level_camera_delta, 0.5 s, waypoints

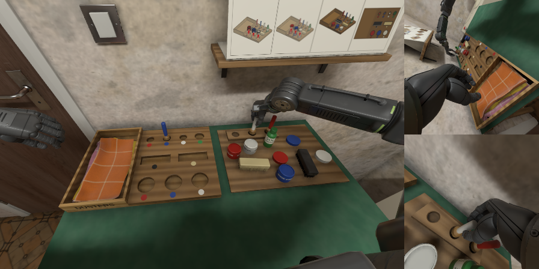R 209 413 472, 0 100 -1, -10 1 99, 18, tips 13 23 104, 17 55 105, 3 52 106, -10 50 103, -23 57 92. L -373 297 253, -4 96 28, -99 -1 -11, 19, tips 16 -28 105, 18 -60 105, 3 -60 105, -10 -61 102, -23 -62 92. Base. Head -12 46. Camera 1298, 0 72 69, 100 0 0

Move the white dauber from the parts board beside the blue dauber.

R500500500500500500482t500504500i500493500m500491499r500492499l500490500 L500500500500500500499t500500500i500500500m500500500r500500500l500500500 B500500500
